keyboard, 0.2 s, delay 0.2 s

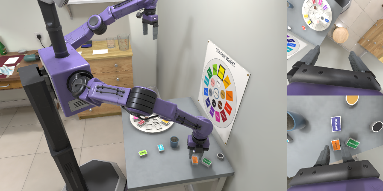R 235 816 603, -1 100 1, 99 1 -12, 37. L 30 397 1186, 0 100 0, -55 0 84, 94. Base. Camera 864, -2 59 81, 100 3 0

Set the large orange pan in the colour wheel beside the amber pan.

-
